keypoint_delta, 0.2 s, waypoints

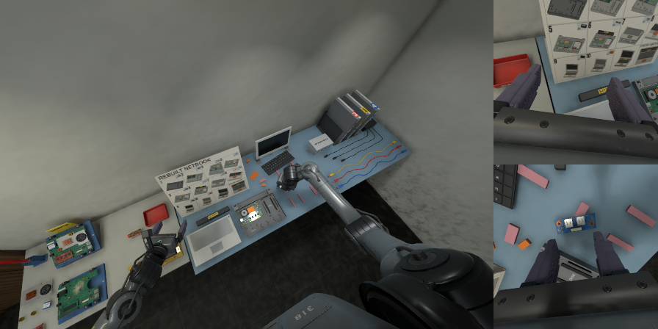R 211 884 321, 4 99 10, 91 0 -41, 50. L -315 735 97, -3 63 78, 100 0 4, 94. Base. Camera 967, 0 89 46, 100 0 0

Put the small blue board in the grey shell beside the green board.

R501512501500500500500500500 L500500500 B500500500
